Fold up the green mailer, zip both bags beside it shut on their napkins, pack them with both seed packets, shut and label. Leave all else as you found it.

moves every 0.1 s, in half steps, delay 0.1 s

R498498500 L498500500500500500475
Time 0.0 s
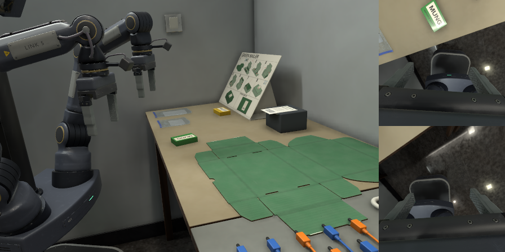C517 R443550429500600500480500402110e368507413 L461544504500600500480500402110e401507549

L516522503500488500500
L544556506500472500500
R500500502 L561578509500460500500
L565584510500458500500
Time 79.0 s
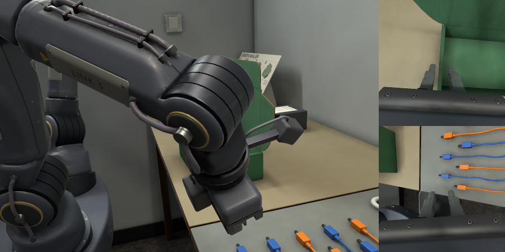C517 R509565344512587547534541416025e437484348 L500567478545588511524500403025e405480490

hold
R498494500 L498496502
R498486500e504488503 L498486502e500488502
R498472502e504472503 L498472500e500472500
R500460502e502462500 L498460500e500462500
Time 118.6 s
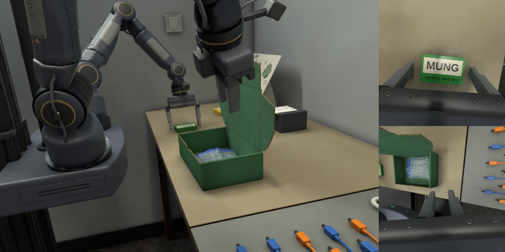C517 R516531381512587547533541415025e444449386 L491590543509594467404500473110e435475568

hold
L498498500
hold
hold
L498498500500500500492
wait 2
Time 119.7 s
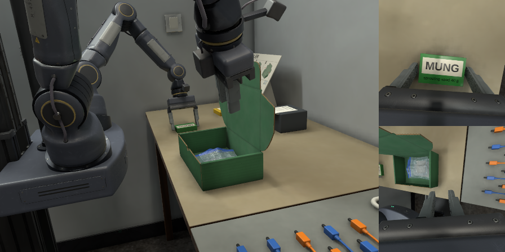C517 R516531381512587547533541415025e444449386 L490591543509594467404500473094e436475569

hold
L500498500500500500492
L500498500
L498494500
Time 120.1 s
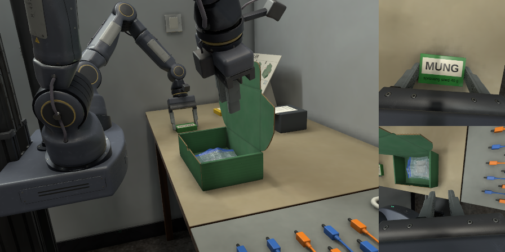C517 R516531381512587547533541415025e444449386 L491591543509594467404500473084e436475569

L498466500
L498434500500500500492
L498418500
L498422498
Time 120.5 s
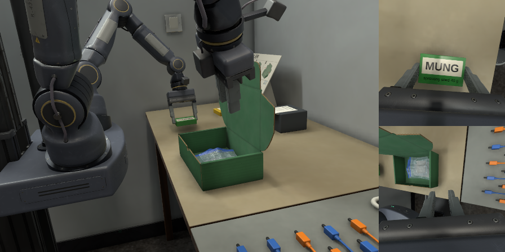C517 R516531381512587547533541415025e444449386 L491582543509594468404500473083e432471567

L500454500
L500484500
hold
hold
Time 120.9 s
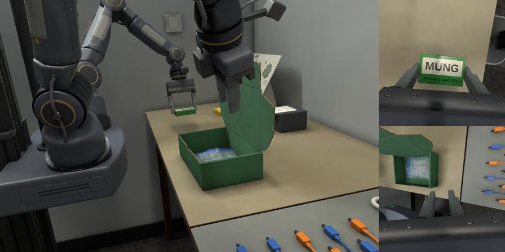C517 R516531381512587547533541415025e444449386 L491573543509594467404499473083e427466563

hold
hold
L498500502
hold
L498500502
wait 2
L504484458
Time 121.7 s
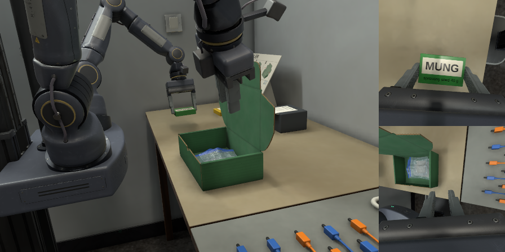C517 R516531381512587547533541415025e444449386 L491574544509594467404499473083e427466563

L512470415500502500500
L514468393500504500500
L514474391
L516480391
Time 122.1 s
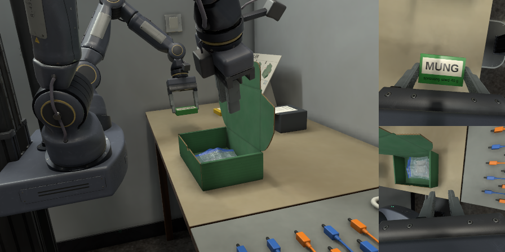C517 R516531381512587547533541415025e444449386 L493569529508594468403499474083e429463558

L518484389498502500500
L522488390
L526492393
L528496393
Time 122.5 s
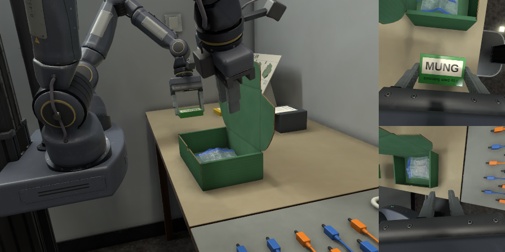C517 R516531381512587547533541415025e444449386 L497566505508594467403499475083e438461550

L529498396
L530498394e553506433
L529498396e550508430
L530498394500500498500
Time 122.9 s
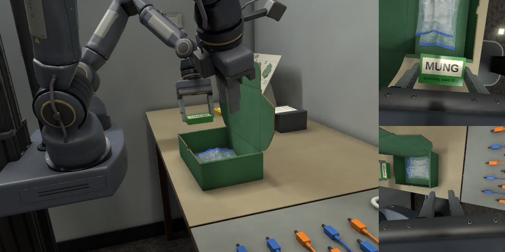C517 R516531381512587547533541415025e444449386 L504566481507594467403499475083e450463538

L530498394
L528500391
L527502397
L528518401
